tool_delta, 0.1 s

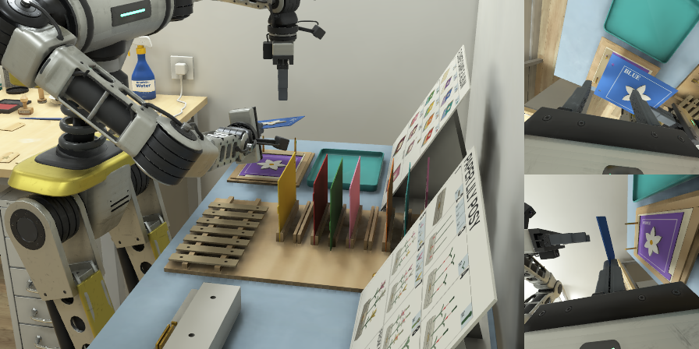R -16 470 1480, 24 16 96, 12 97 -19, 0. L 42 416 1598, -1 100 0, -1 0 -100, 69. Base. Camera 585, -1 36 93, 100 1 0

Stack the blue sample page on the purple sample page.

R498516515499498515499 L489473527500500516500 B500500500
